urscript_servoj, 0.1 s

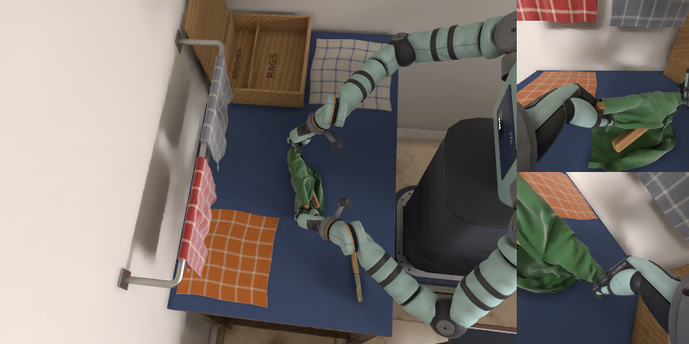R joints 59 27 -49 85 54 -87 74, 588 -51 65, -1 0 -100, 98 17 -1, 0, tips 10 38 105, 18 36 103, 5 48 109. L joints 29 39 -29 102 47 -51 88, 558 136 68, 18 -71 -69, -97 -26 2, 0, tips 13 -32 106, 18 -43 106, 4 -39 106. Torso joints 236. Base. Camera 519 560 1364, 13 -37 -92, -99 -12 -9
servoj([1.0231, 0.4638, -0.8468, 1.4834, 0.9359, -1.5194, 1.2890]) # right
rq_move(255) # right
set_thumb([0.010, 0.038, 0.105]) # right
set_index([0.018, 0.036, 0.103]) # right
set_middle([0.005, 0.048, 0.109]) # right
servoj([0.5103, 0.6878, -0.5019, 1.7854, 0.8206, -0.8972, 1.5443]) # left
rq_move(255) # left
set_thumb([0.013, -0.032, 0.106]) # left
set_index([0.018, -0.043, 0.106]) # left
set_middle([0.004, -0.039, 0.106]) # left
set_torso([0.236])
set_base([0.000, 0.000, 0.0000])

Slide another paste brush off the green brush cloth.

servoj([1.0228, 0.4656, -0.8461, 1.4845, 0.9361, -1.5215, 1.2896]) # right
set_thumb([0.015, 0.058, 0.097]) # right
set_index([0.016, 0.027, 0.098]) # right
set_middle([0.004, 0.034, 0.102]) # right
servoj([0.5058, 0.6934, -0.4935, 1.8007, 0.8246, -0.8817, 1.5378]) # left
set_thumb([0.014, -0.050, 0.100]) # left
set_index([0.017, -0.032, 0.101]) # left
set_middle([0.004, -0.035, 0.103]) # left
set_base([0.000, 0.000, 0.0002])
